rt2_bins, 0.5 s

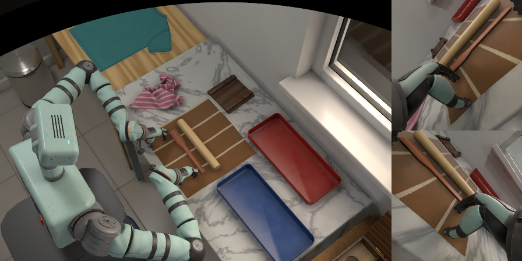R 450 -107 13, 3 0 -100, 100 0 3, 48, tips 12 10 104, 18 70 106, 3 71 105. L 448 103 13, 3 0 -100, -100 0 -3, 51, tips 13 -7 104, 18 -69 105, 4 -72 105. Base. Camera 102 -799 1694, 26 44 -86, 82 -57 -4

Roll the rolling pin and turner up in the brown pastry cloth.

0 130 127 127 128 128 128 129 128 134 128 128 125 128 128 124 128 130 128 128 128 128 128 138 127 131 129 128 130 129 128 132 129 128 128 128
